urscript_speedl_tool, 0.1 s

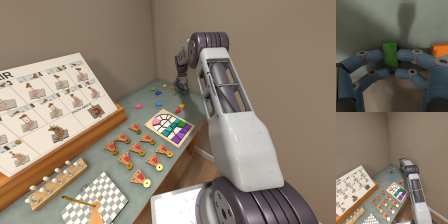R 117 515 783, 12 99 12, -73 1 68, 20, tips 18 -21 130, 18 15 130, -18 12 130, -18 -12 130. Base. Head -12 44. Camera 1322, 0 70 72, 100 0 0

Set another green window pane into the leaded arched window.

speedl(in_tool([0.000, 0.000, 0.000, 0.00, 0.00, 0.00]), a=5)
rq_move(247)
set_thumb([0.000, 0.015, 0.000])
set_index([0.000, -0.019, -0.001])
set_middle([0.000, -0.023, -0.005])
set_ring([0.000, 0.023, -0.005])
set_base([0.000, 0.000, 0.00])
set_head([0.00, 0.00])
